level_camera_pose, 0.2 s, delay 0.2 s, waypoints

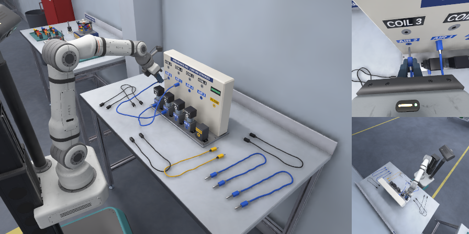R -83 633 1215, 41 86 31, 61 0 -79, 13. Base. Camera 811, 0 58 81, 100 0 0
R479658554541586531561500421013 B500500500

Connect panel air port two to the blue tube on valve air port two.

R480658555541586532562500421000
